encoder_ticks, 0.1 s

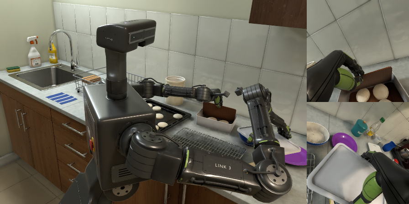R joints 77 29 -56 100 47 -100 56, 558 -123 1073, 0 -1 -100, 100 -5 1, 96, tips 16 -26 115, 21 120 115, 4 120 117, -12 120 114, -28 112 97. L joints 71 42 -72 94 10 -86 98, 655 299 1022, 51 15 -85, -58 -67 -47, 0, tips 15 -38 124, 23 -51 125, 6 -53 125, -10 -43 56, -22 -41 51. Torso joints 429. Base. Camera -159 -734 1575, 35 85 -40, 93 -37 3
2921,2378,1408,3181,2580,905,2684,96,16,-26,115,21,120,115,4,120,117,-12,120,114,-28,112,97,2851,2530,1234,3122,2160,1067,3166,0,15,-38,124,23,-51,125,6,-53,125,-10,-43,56,-22,-41,51,429,0,0,2048

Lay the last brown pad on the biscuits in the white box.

2921,2379,1408,3182,2580,904,2684,96,13,-23,116,21,111,119,5,114,119,-12,114,116,-28,112,97,2846,2534,1232,3135,2146,1063,3175,0,17,-49,120,22,-45,123,6,-48,122,-10,-43,55,-21,-41,51,429,0,0,2048
